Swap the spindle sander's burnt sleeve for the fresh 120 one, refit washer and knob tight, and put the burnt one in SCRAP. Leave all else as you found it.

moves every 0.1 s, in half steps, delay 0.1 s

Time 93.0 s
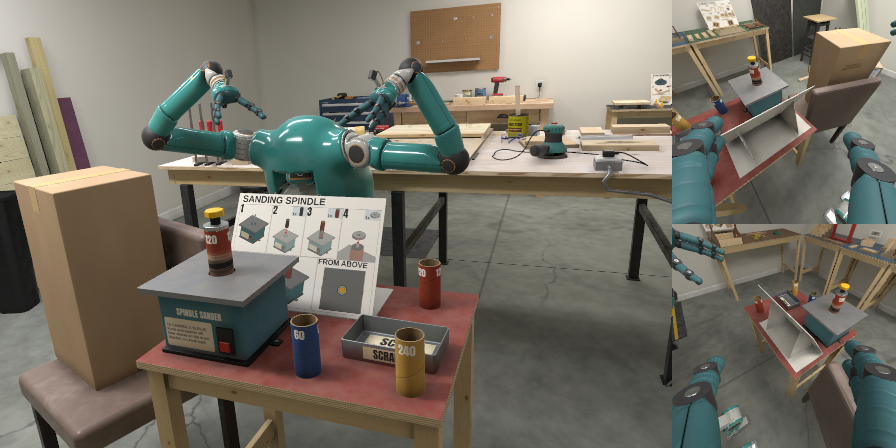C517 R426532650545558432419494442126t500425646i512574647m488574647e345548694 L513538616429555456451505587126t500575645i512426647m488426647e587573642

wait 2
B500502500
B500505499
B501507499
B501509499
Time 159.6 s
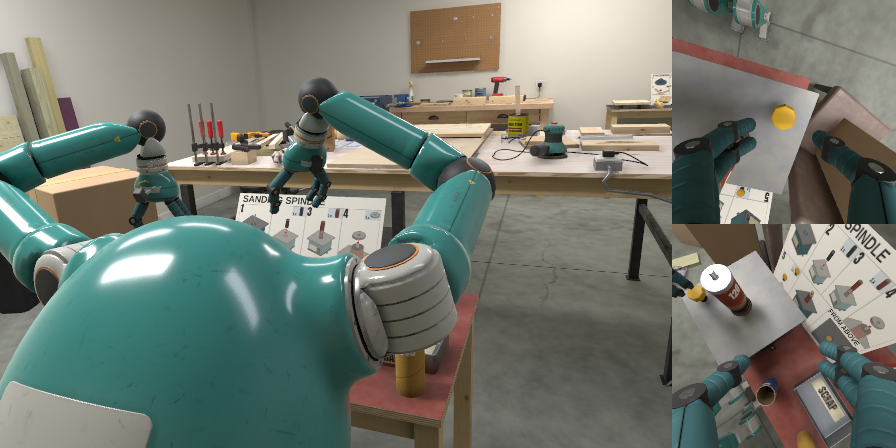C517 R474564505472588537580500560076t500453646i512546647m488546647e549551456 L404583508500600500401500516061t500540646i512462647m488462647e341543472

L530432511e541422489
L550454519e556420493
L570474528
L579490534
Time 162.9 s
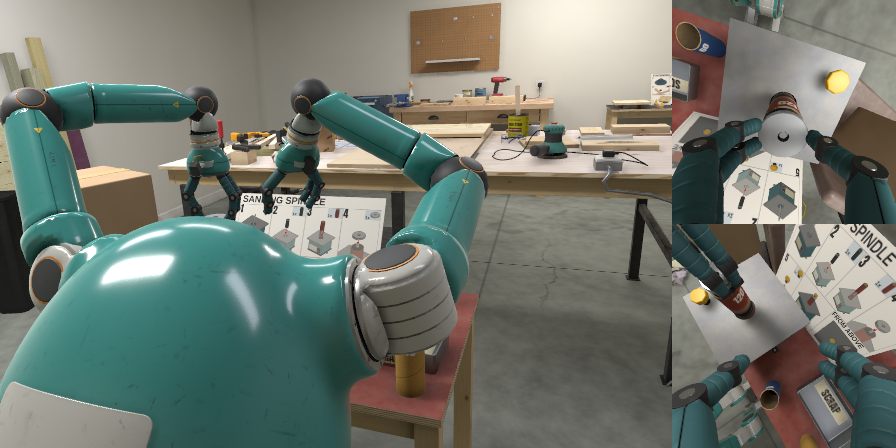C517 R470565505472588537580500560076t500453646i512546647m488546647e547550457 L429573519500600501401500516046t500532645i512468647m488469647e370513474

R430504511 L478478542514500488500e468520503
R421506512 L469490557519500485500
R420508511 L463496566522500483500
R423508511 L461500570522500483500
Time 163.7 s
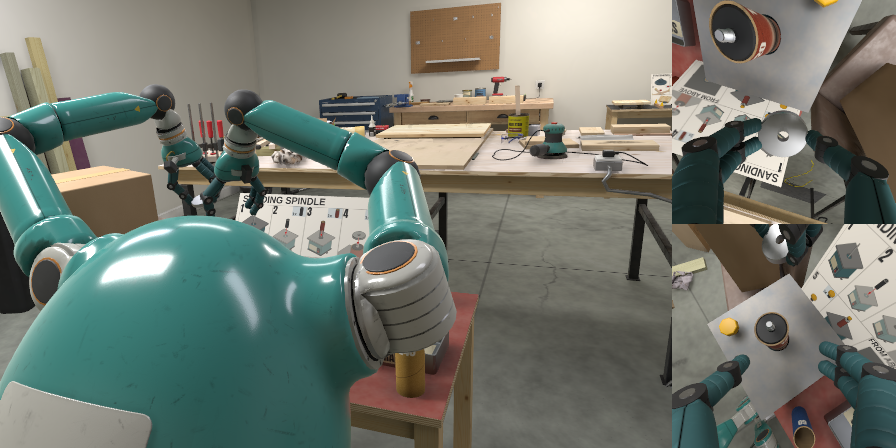C517 R439569510472589537580500560076t500453646i512546647m488546647e520547464 L416569544522594527403518518046t500532645i512468647m488469647e355525474

R475518510e481500501 L490500521508500494500
R488514508 L497500509
R496510505
R498504501
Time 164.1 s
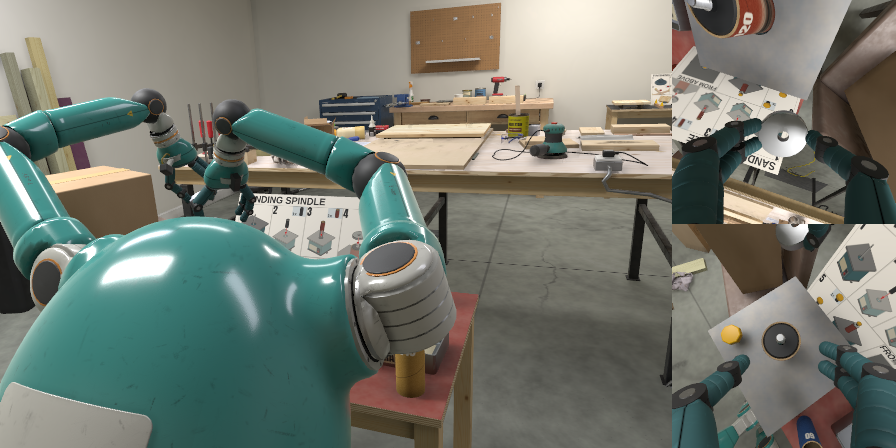C517 R434572512472589537580500560076t500453646i512546647m488546647e515548464 L414569548526591531404520519046t500532645i512468647m488469647e352528474

hold
hold
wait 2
R499506503t500504500i500495500m500495500
R496512505
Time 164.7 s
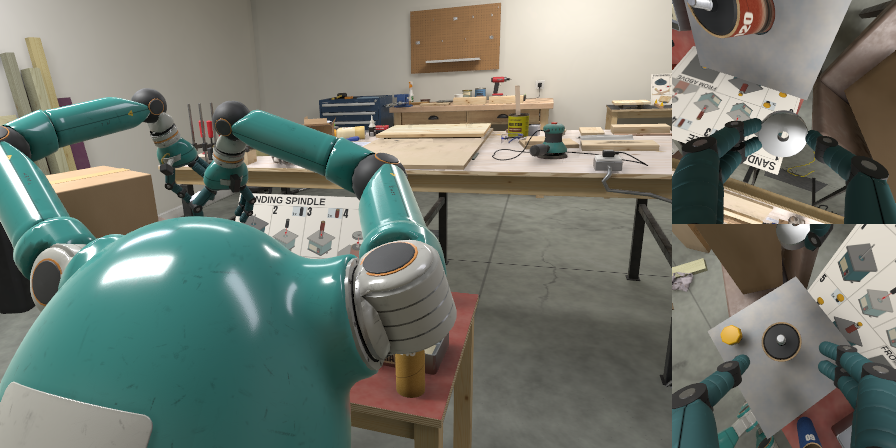C517 R434572512472589537580500560076t500453646i512546647m488546647e515548464 L414569548526591531404520519046t500532645i512468647m488469647e352528474

R490522510t500505500
R486530512t500501500i500499500m500499500
R486536515t500504500i500497500m500497500
R486534515t500502500
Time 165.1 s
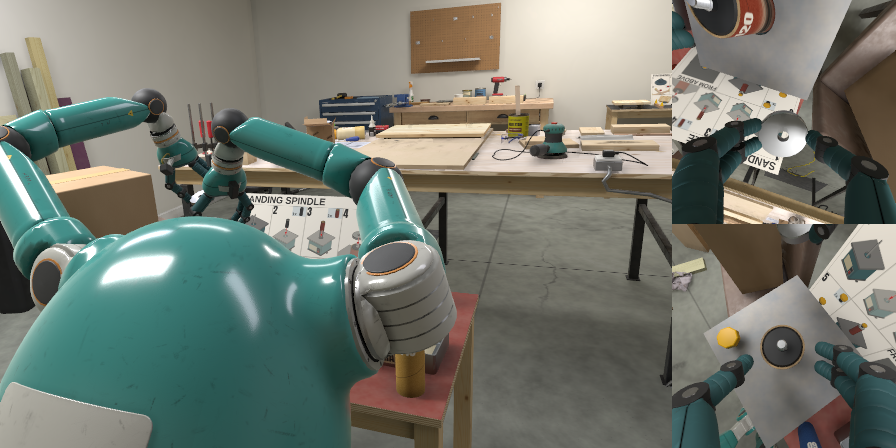C517 R432577514472589537580500560067t500458646i512542647m488542647e513551465 L414569548526591531404520519046t500532645i512468647m488469647e352528474

R490526510t500503500
R495516506t500501500i500500499m500500499
R497508502i500499500m500499500
hold
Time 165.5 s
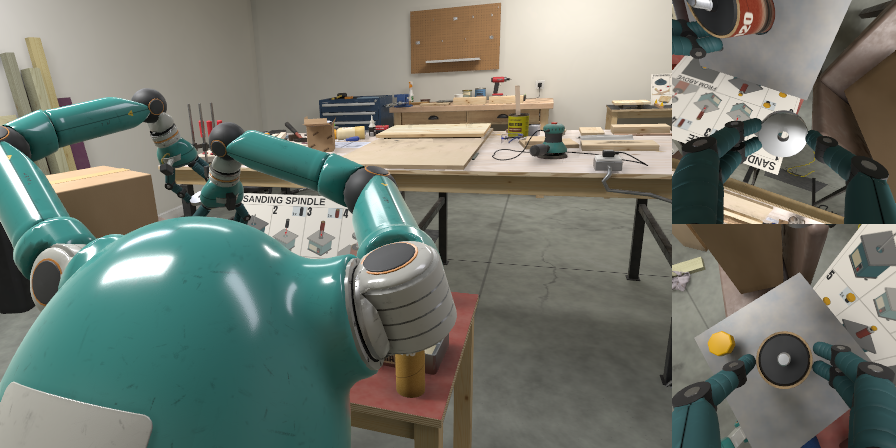C517 R430582517472589537580500560063t500460646i512540647m488540647e511554465 L414569548525591531404520519046t500532645i512468647m488469647e352528474

R500500500
Rt500504500i500496500m500496500
Rt500505500i500495500m500495500
Rt500505500i500495500m500495500
Rt500505500i500495500m500495500
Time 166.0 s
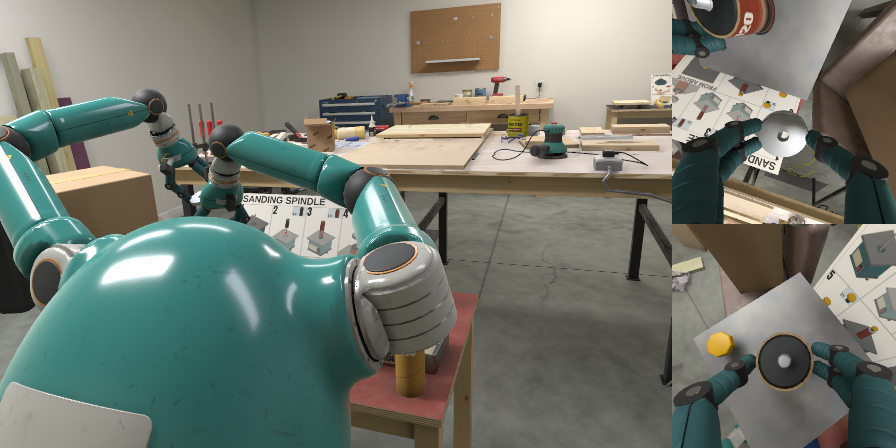C517 R430583517472589537580500560057t500463646i512537647m488537647e511554465 L415569548526591531404520519046t500532645i512468647m488469647e352528474

Rt500505500i500495500m500495500
Rt500505500i500495500m500495500
Rt500501500i500499500m500499500
Rt500504499i500498499m500498499
Rt500507498i500495499m500495499
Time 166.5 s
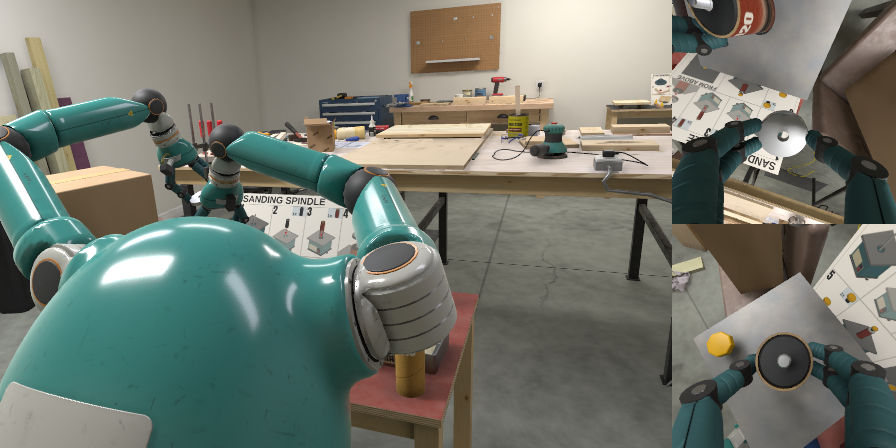C517 R430583517472589537580500560048t500467646i512532647m488532647e511554465 L415569548526591531404520519046t500532645i512468647m488469647e352528474

Rt500510497i500493498m500493498
Rt500509498i500493499
Rt500509498i500492499m500492499
hold
hold
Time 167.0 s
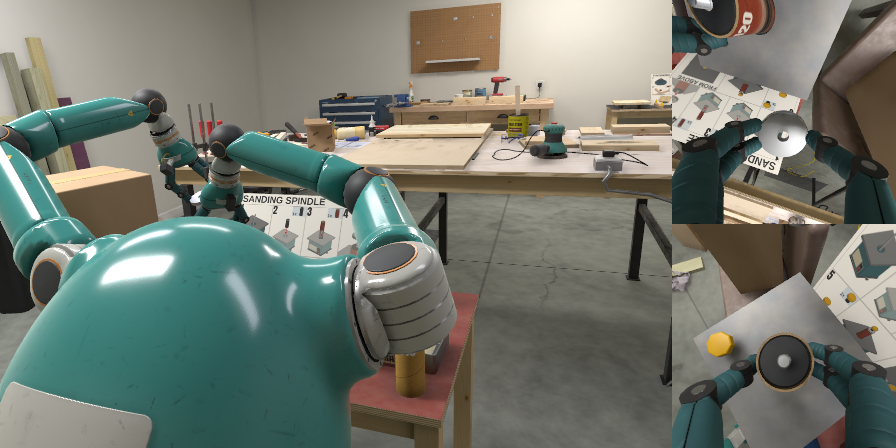C517 R430583517472589537580500560046t500468645i512532647m488532646e511554465 L414569548526591531404520519046t500532645i512468647m488469647e352528474

R500490500
R500476500
R500456500
R500438500
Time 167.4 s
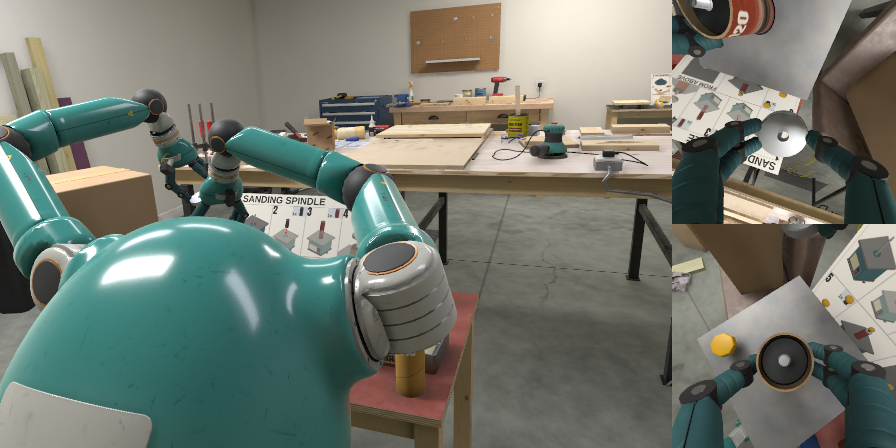C517 R430581517472589537580500560046t500468645i512532647m488532647e510553465 L415569548526591531404520519046t500532645i512468647m488469647e352528474

R500424500
R500418500
R500414500e476442483
R500416500e478442479
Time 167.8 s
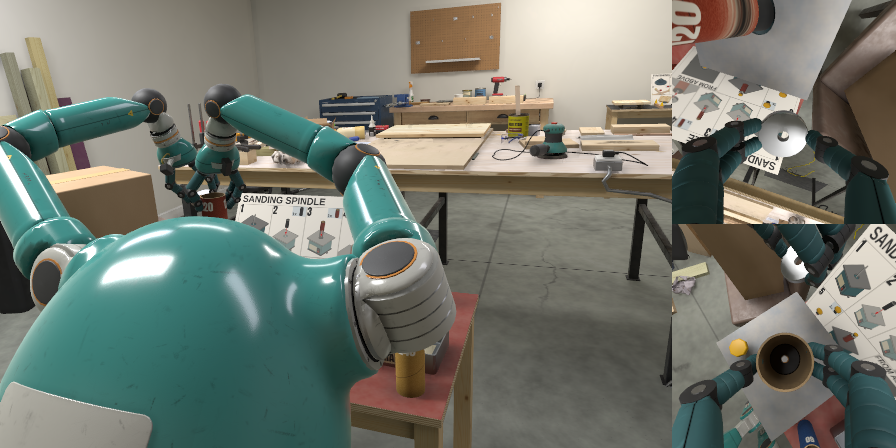C517 R430565517472589537580500560046t500468645i512532647m488532647e506544463 L415569548526591531404520519046t500532645i512468647m488469647e352528474

R504420499500502500500
R512428497
R533448492502506499500
R556472486502510499500
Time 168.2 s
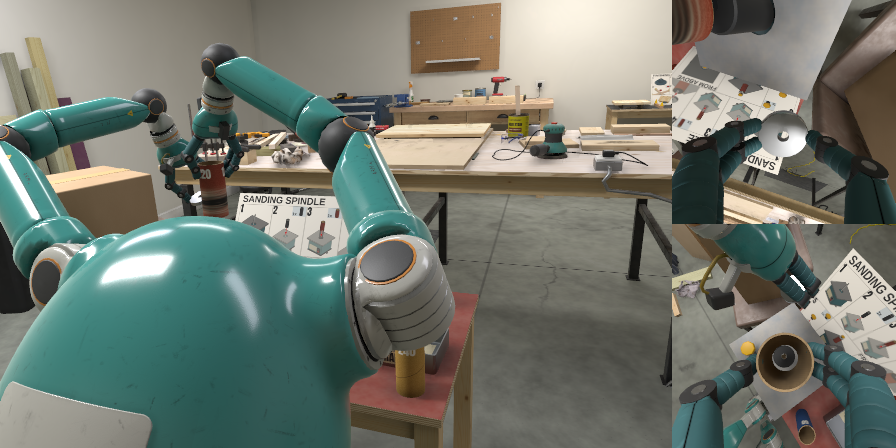C517 R431548516472589537580500560046t500468645i512532647m488532647e502532458 L414569548526591531404520519046t500532645i512468647m488469647e352528474

R577498479500514500500
R590520475498516501500
R593538473498518501500e604530504
R591546474500518500500
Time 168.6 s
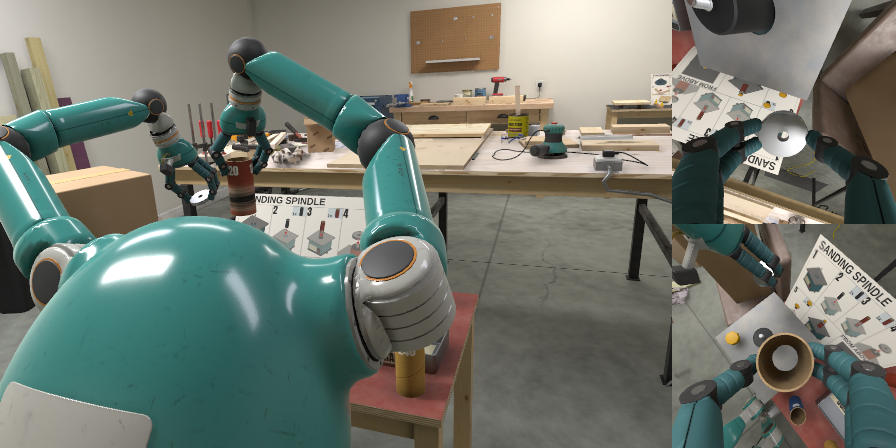C517 R449547511476588541587500550046t500468645i512532647m488532647e517534460 L415569548526591531404520519046t500532645i512468647m488469647e352528474

R591550474499516498500
R590548472497516499500
R590550472497518499500
R588550474498518501500
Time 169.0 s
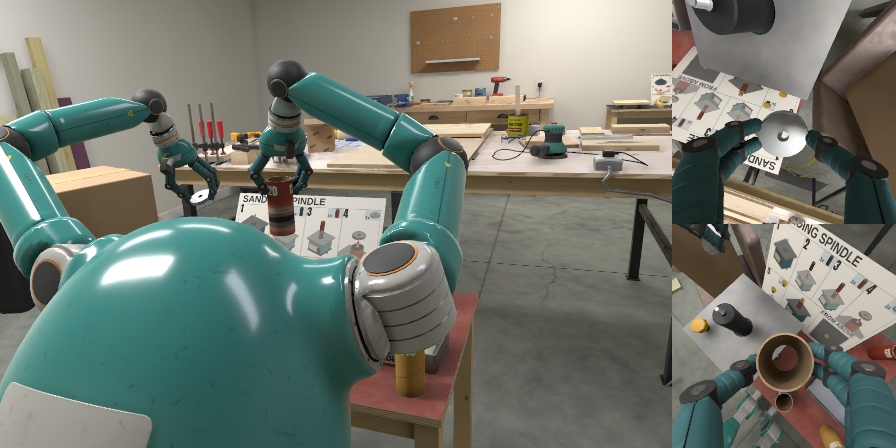C517 R469558506482588544592500538046t500468645i512532647m488532647e539542458 L414569548526591531404520519046t500532645i512468647m488469647e352528474

R590548475500516500500
R590548475499516498500
R588548474497518499500e574530456
R590550472497518499500
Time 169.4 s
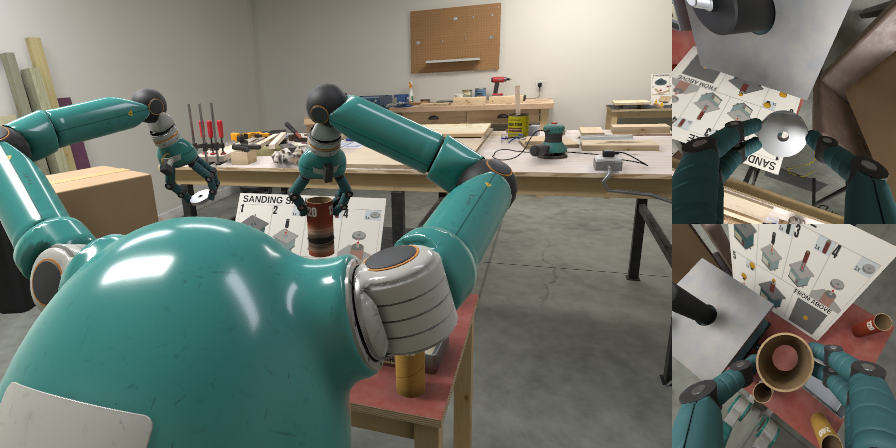C517 R487567501487588546596500527046t500468645i512532647m488532647e556551452 L415569548526591531404520519046t500532645i512468647m488469647e352528474

R591550474499518498500
R588550476499516498500
R581552476498514501500
R570556479500514500500
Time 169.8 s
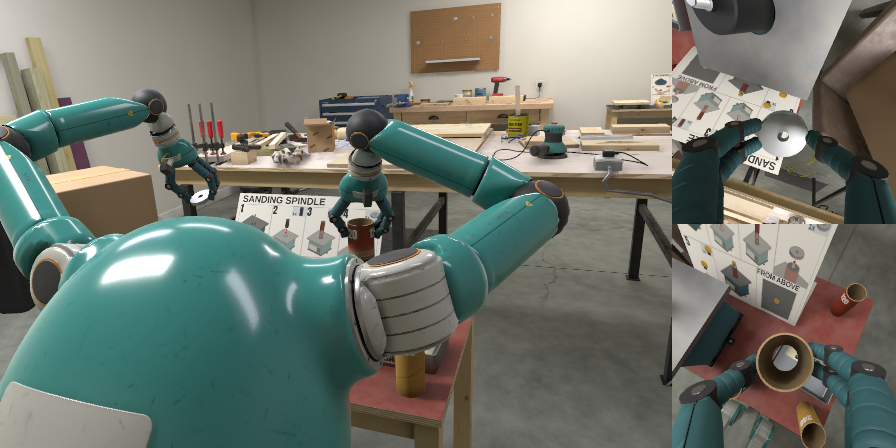C517 R509579495494588547599500513046t500468645i512532647m488532647e572558440 L415569548526591531404520519046t500532645i512468647m488469647e352528474

R556564483499512498500
R538568488499508498500
R522568493
R509562496e514526478
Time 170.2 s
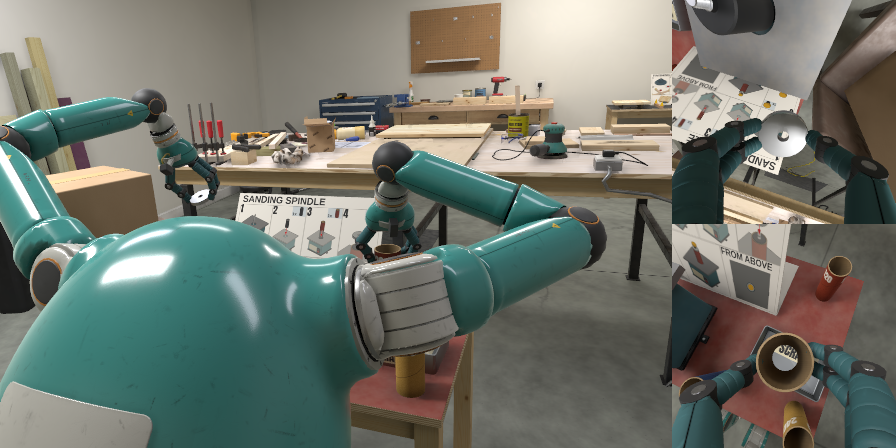C517 R520594492498588547600500506046t500468645i512532647m488532647e581566429 L415569548526591531404520519046t500532645i512468647m488469647e352528474

R502546499
R500528500
R500514500
hold
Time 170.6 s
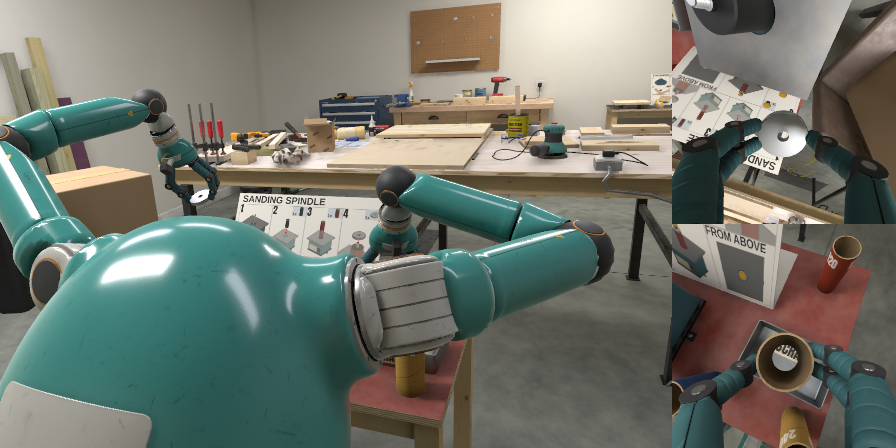C517 R520603492498588547600500505046t500468645i512532647m488532647e583571426 L414569548526591531404520519046t500532645i512468647m488469647e352528474

hold
R500506500
R500516500
R500532500
R499544498
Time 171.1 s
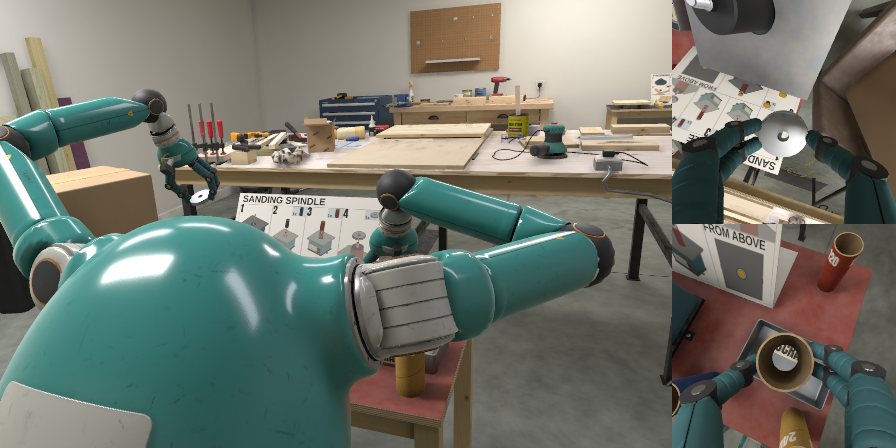C517 R520604492498588547600500505046t500468645i512532647m488532647e583572426 L414569548526591531404520519046t500532645i512468647m488469647e352528474

R499550498
R500550500
R500542500
R500530500
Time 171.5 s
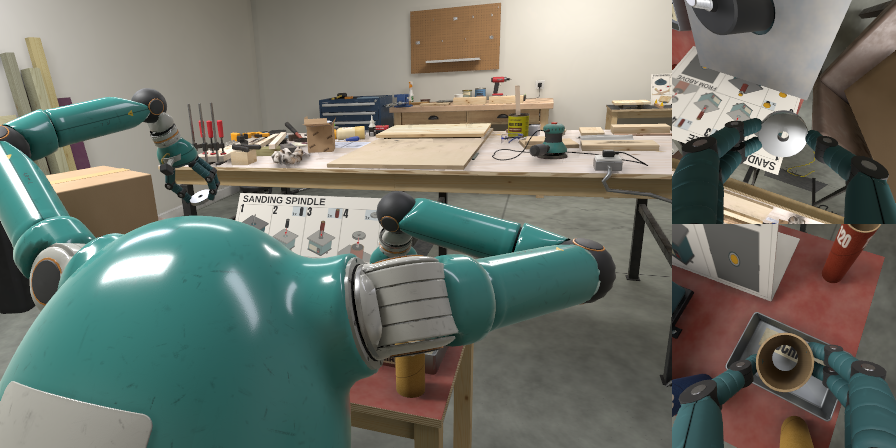C517 R520615492498589546600500505046t500468645i512532647m488532647e583578425 L415569548526591531404520519046t500532645i512468647m488469647e352528474

R499520498
R502512499
hold
hold
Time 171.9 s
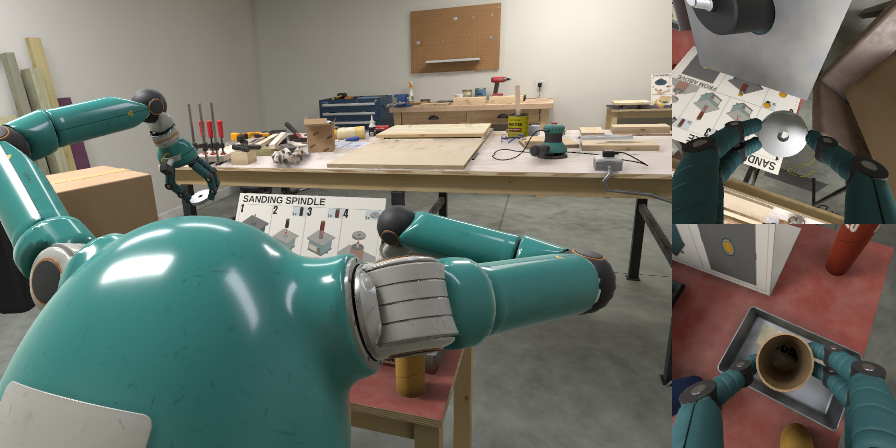C517 R520619492498588547600500505046t500468645i512532647m488532647e583581424 L414569548526591531404520519046t500532645i512468647m488469647e352528474

hold
Rt500504499i500496499m500496499
Rt500501500i500499500m500500501
Rt500499500i500502500m500502500
Rt500498500i500503500m500503500
Rt500496500i500504500m500504500
Rt500493500i500506500m500506500
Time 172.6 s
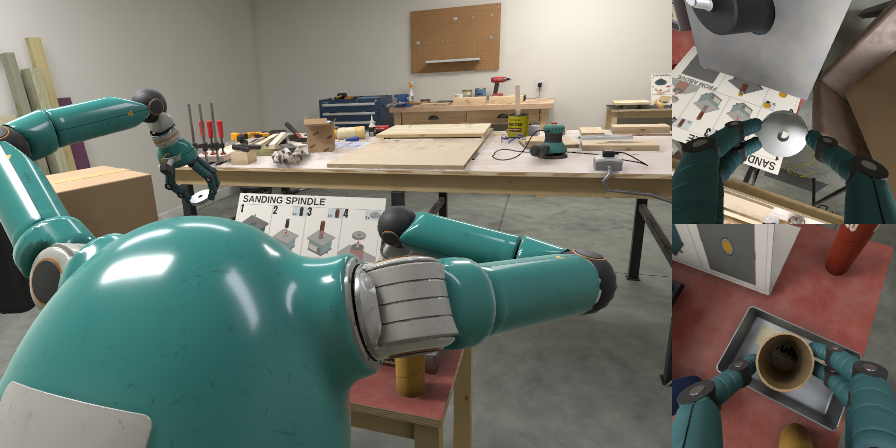C517 R521620492498588547600500505050t500466645i512533647m488533647e583581424 L414569548526591531404520519046t500532645i512468647m488469647e352528474

hold
hold
hold
hold
R499496498t500493500i500507500m500507500
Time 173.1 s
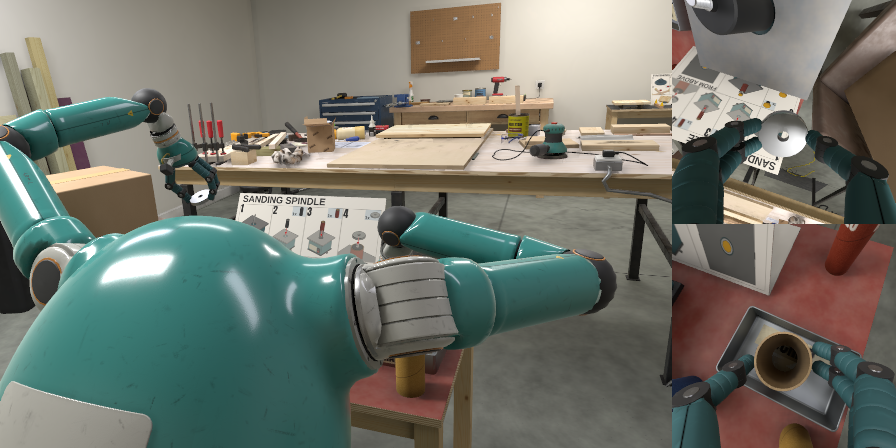C517 R521620492498588547600500505062t500460645i512539647m488539647e583581424 L415569548526591531404520519046t500532645i512468647m488469647e352528474

R498488494
R500474486
R503458479e508470494
R506448481498502501500e510462493
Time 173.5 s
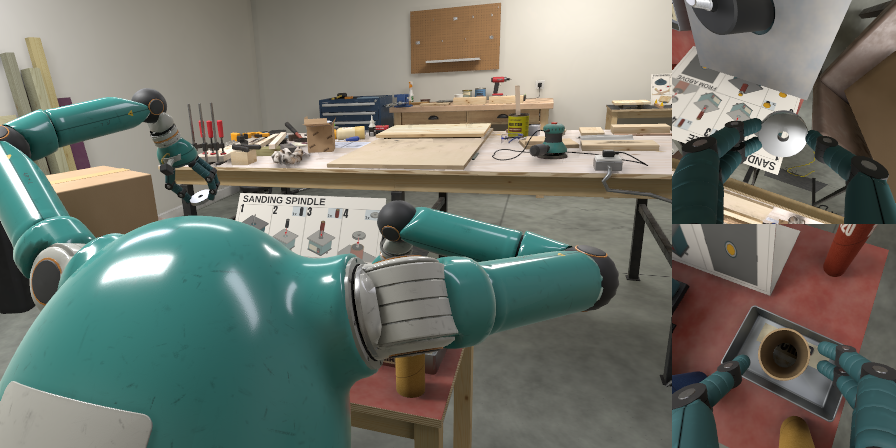C517 R520617490498588547600500505074t500454645i512545647m488545647e584580423 L414569548526591531404520519046t500532645i512468647m488469647e352528474

R512446489498504501500
R524454510500506500500
R536466536500510500500
R547474558500514500500
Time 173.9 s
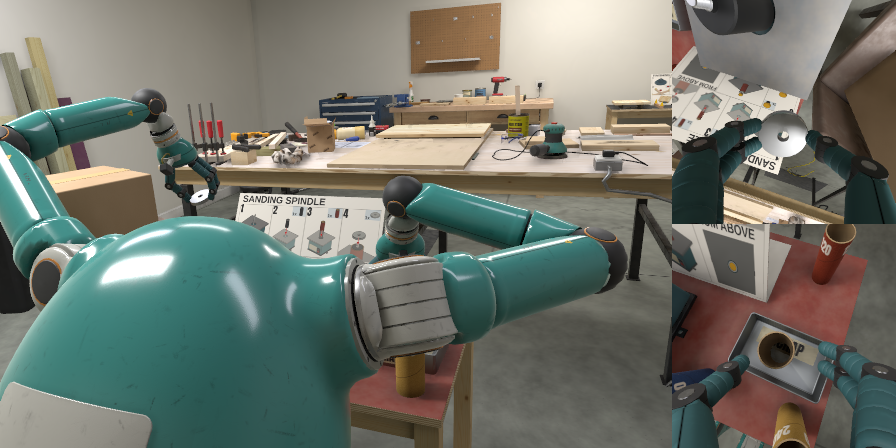C517 R523606488499589547600500503075t500453645i512545647m488545647e585572422 L414569548526591532404520519046t500532645i512468647m488469647e352528474

R551482574500514500500
R550488584500516500500
R549490590500516500500e477492537
R548492591501516497500e472492544
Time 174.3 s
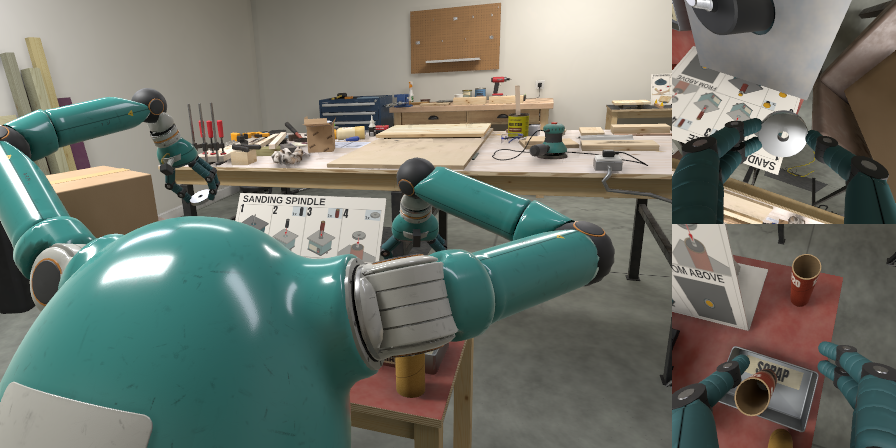C517 R535601506504589545600501490075t500453645i512545647m488546647e583571426 L415569548525591531404520519046t500532645i512468647m488469647e352528474

R544498589501516497500e468494546
R538508588502516499500
R533516584502516499500
R527526571502514499500
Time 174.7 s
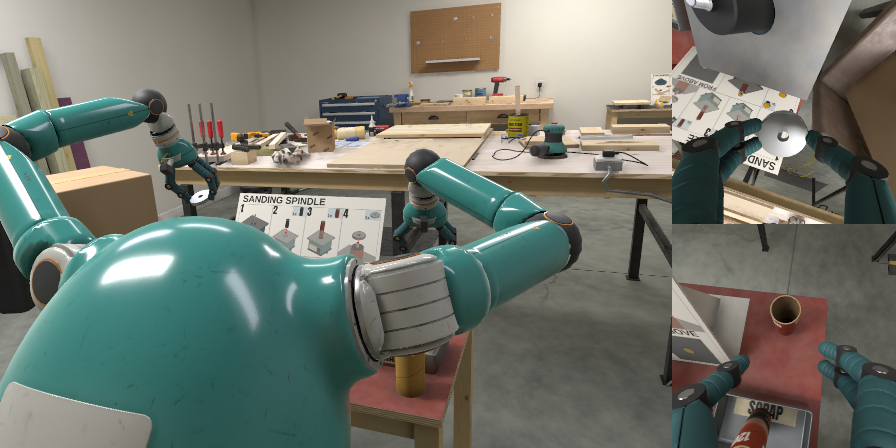C517 R544601526509589544598500478075t500453645i512545647m488546647e576570436 L414569548525591531404520519046t500532645i512468647m488469647e352528474

R519532557502510499500
R510530539502506499500
R505520521
R501510509
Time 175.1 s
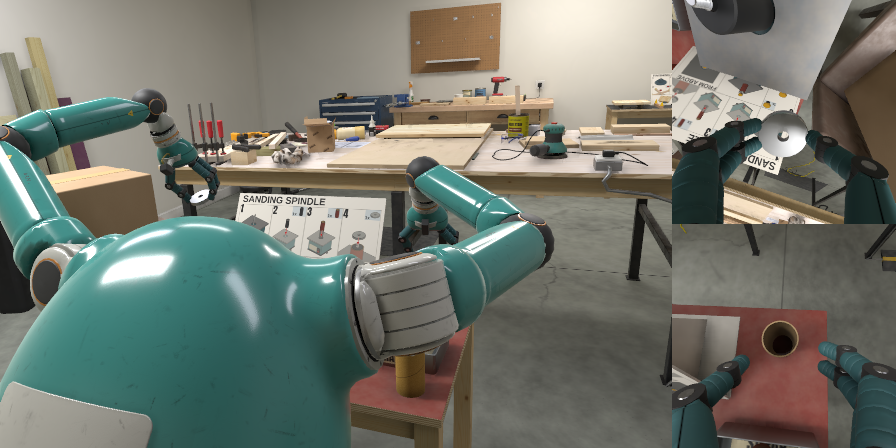C517 R548607537512589543596500472075t500453645i512545647m488546647e569572444 L415569548525591531404520519046t500532645i512468647m488469647e352528474

hold
R500502500
hold
hold
hold
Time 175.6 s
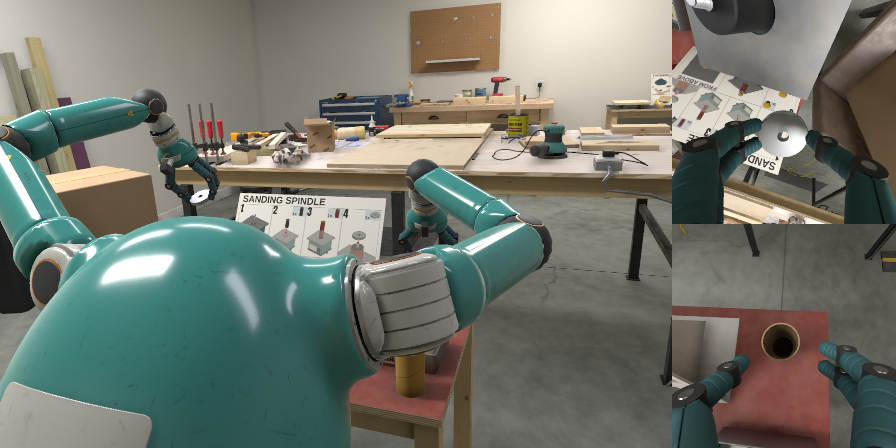C517 R548608537513589544596500472075t500453645i512545647m488546647e568573444 L415569548526591531404520519046t500532645i512468647m488469647e352528474

R502506503t500505500i500495500m500496500
R500514507
R499526513t500505500m500495500
R501536519t500501500i500499500m500500499 Lt500487497i500512497m500512497
R502540521t500504500i500497500m500497500
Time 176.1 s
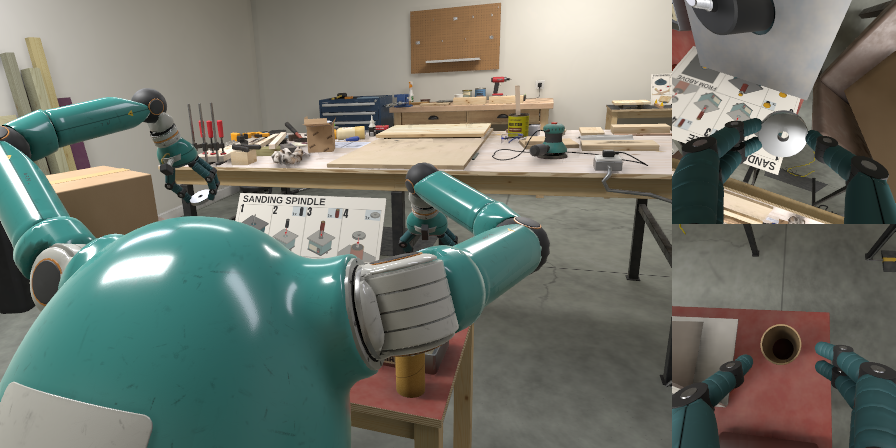C517 R548611539513589544596500472067t500457645i512541647m488542647e567574445 L414569548526591531404520519046t500532645i512468647m488469647e352528474

R501538519t500502500i500498500e487510509
R500530514t500503500i500497500m500497500
R501518509t500501500i500499500m500499500
Rt500500501
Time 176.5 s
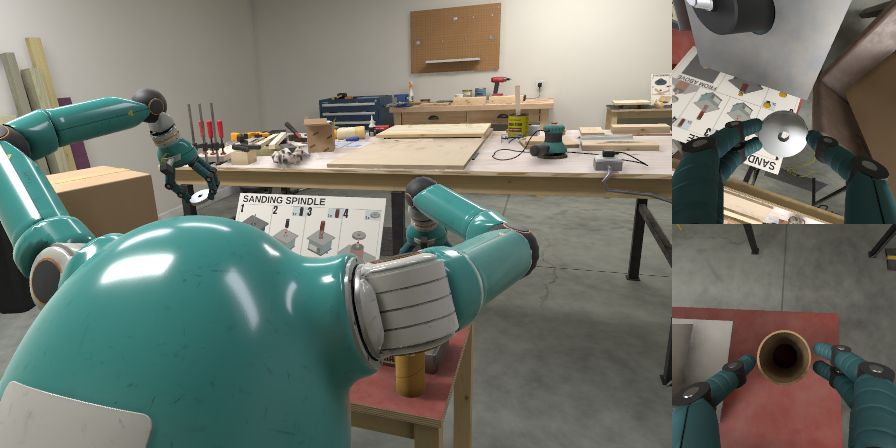C517 R548619543512589544596500472063t500460645i512539647m488540647e564577447 L415569548526591531404520519046t500532645i512469646m488469647e352528474

Rt500499500
R500500500t500504500i500496500m500496500
Rt500505500i500495500m500495500
Rt500505500i500495500m500495500
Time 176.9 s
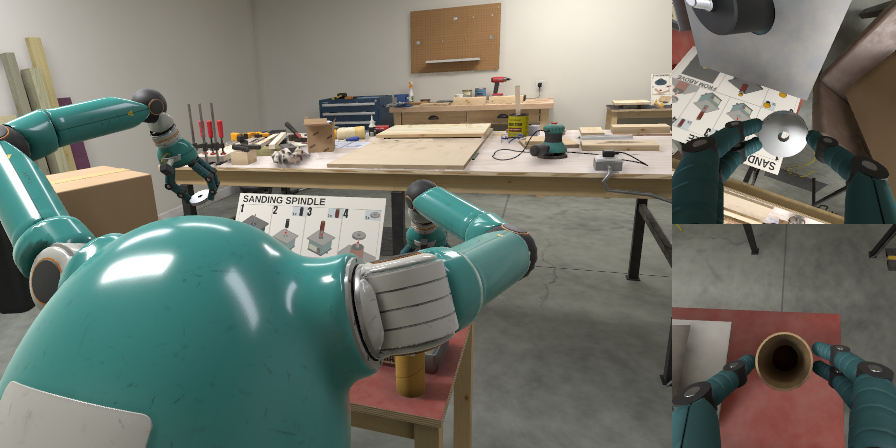C517 R549620544513589544596500472059t500462646i512538647m488538647e564577447 L414569548525591531404520519046t500532645i512469646m488469647e352528474

Rt500505500i500495500m500495500
Rt500505500i500495500m500495500
Rt500505500i500495500m500495500
Rt500501500i500499500m500495500
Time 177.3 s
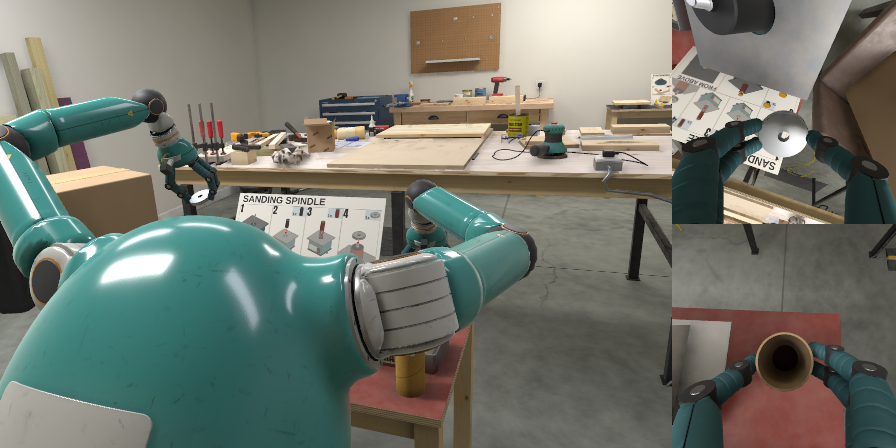C517 R549620544513589544596500472049t500466646i512533647m488533647e564577447 L414569548526591531404520519046t500532645i512469646m488469647e352528474

Rt500502499i500498499m500499499
Rt500506498i500496499m500497499
Rt500510498i500493499m500495499
Rt500510498i500493499m500493499
hold
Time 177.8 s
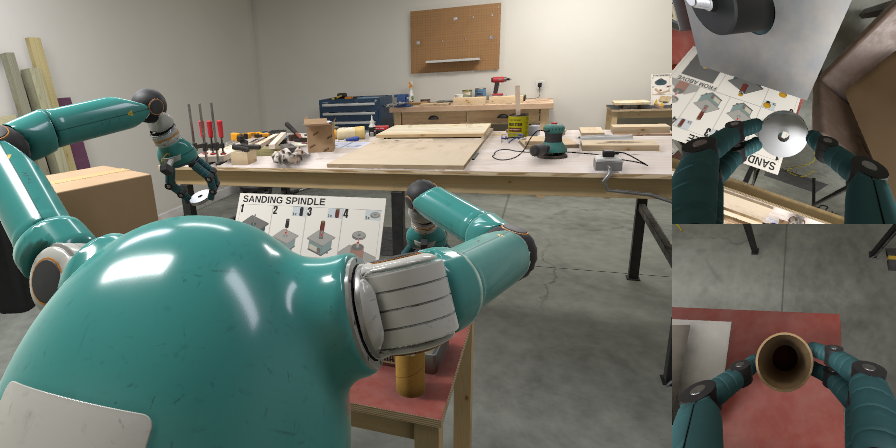C517 R549620544512589544596500472047t500468645i512532647m488531646e564577447 L415569548526591531404520519046t500532645i512469646m488469647e352528474

Ri500492499
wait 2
R500486500
R500468500
R500442500
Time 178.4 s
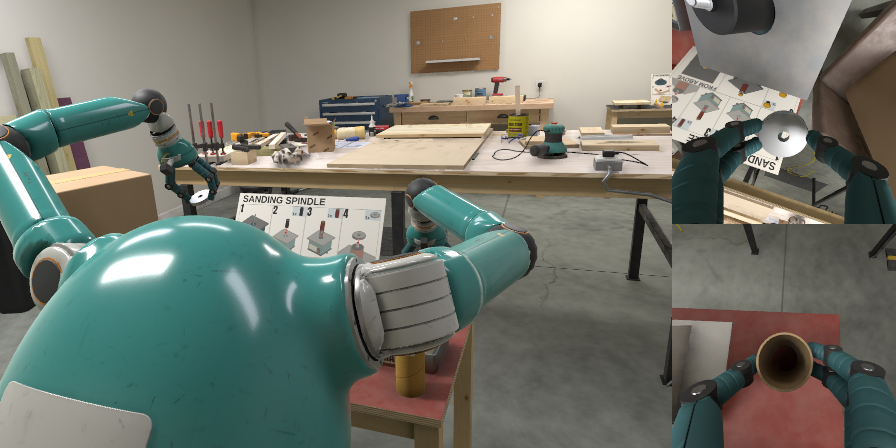C517 R549618544512589544596500472045t500469645i512531647m488531646e564577447 L415569548526591531404520519046t500532645i512469646m488469647e352528474

R500418500
R501402502
R498396501e491438511
R487400499500498500500
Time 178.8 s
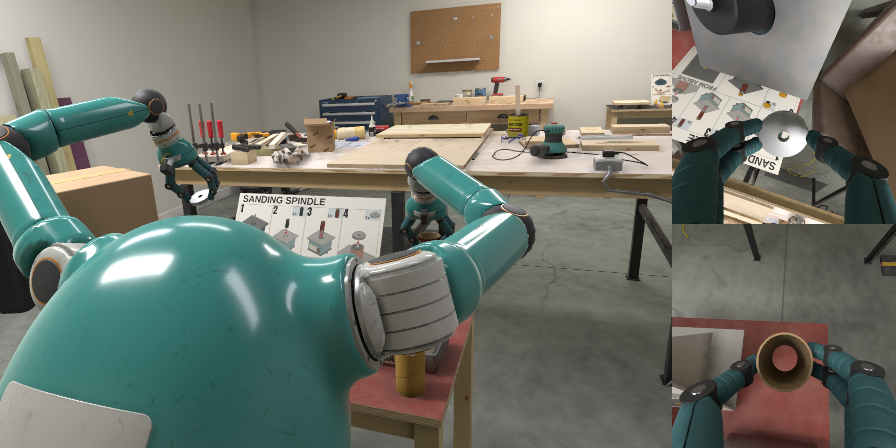C517 R549603544512589544596500472045t500469645i512531647m488531646e563569449 L415569548526591531404520519046t500532645i512469646m488469647e352528474

R475408495500494500500
R456424492500488500500
R438438487500484500500
R420450482500478500500
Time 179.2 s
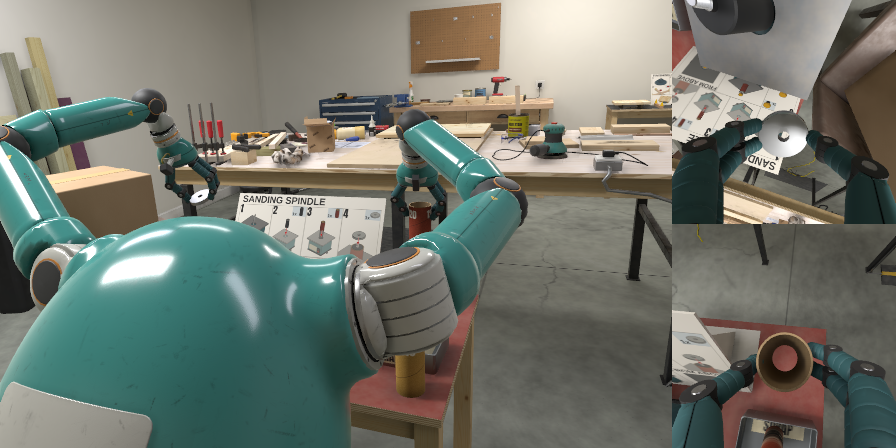C517 R541582542510589545598500479045t500469645i512531647m488531646e560559450 L415569548526591531404520519046t500532645i512469646m488469647e352528474

R407458481500474500500
R402462480500474500500
R402464480498474501500e471476515
R402464480498472501500
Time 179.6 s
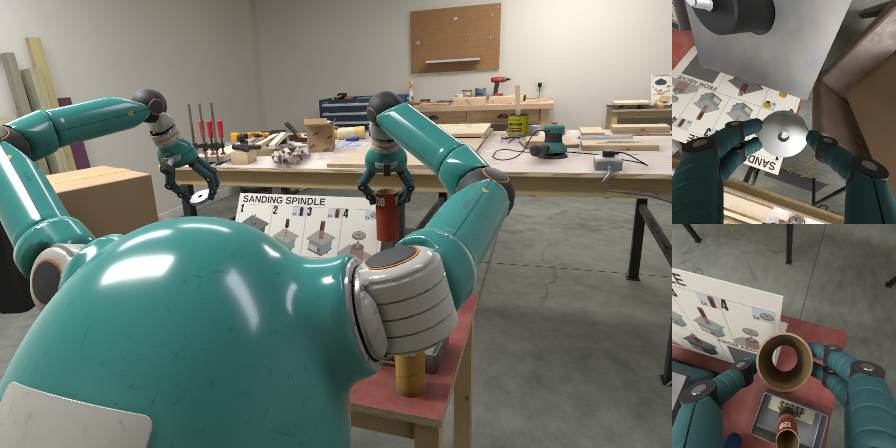C517 R524573538502589546600500495045t500469645i512531647m488531646e556555453 L415569548525591531404520519046t500532645i512469646m488469646e352528474

R400464478500472500500
R400464478500474500500
R400464478500474500500
R402464480500474500500
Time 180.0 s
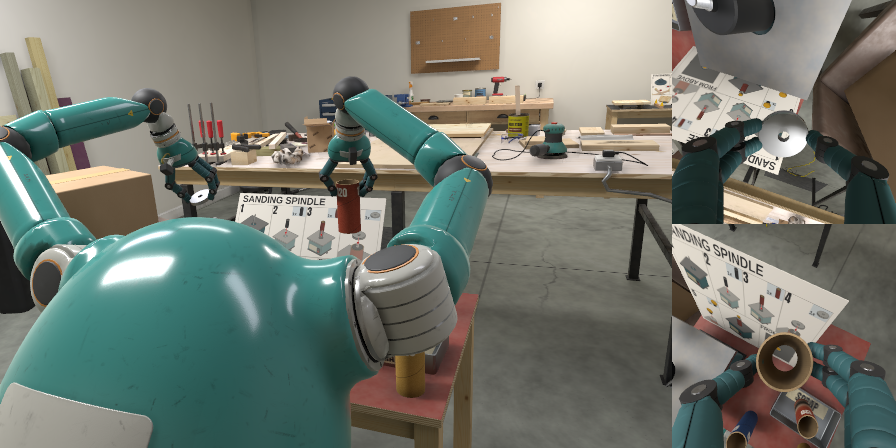C517 R502565533493589545599500515045t500469645i512531647m488531646e548550456 L415569548525591531404520519046t500532645i512469646m488469646e352528474

R403464479498474501500
R402464480498472501500
R402464480501472502500e444466509
R402464480501474502500e441468506
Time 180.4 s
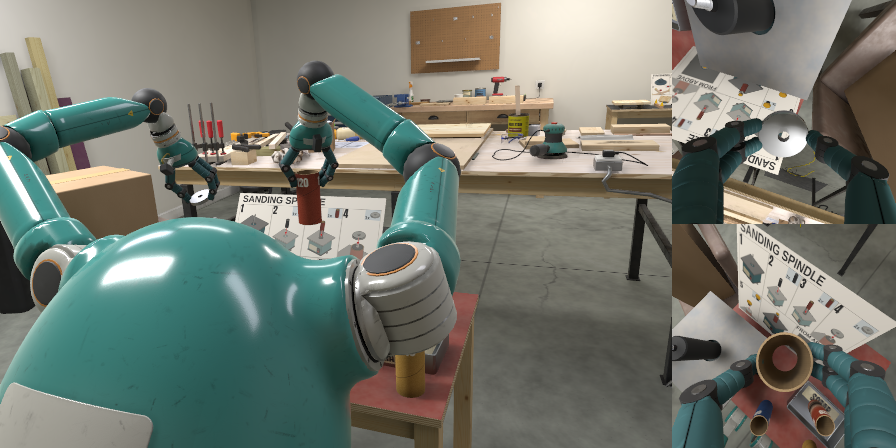C517 R477557528483589542593500538045t500469645i512531647m488531646e536545460 L415569548525591531404520519046t500532645i512469646m488469646e352528474

R400462478501474502500
R402464480500472500500
R404464480500474500500
R409470480500478500500
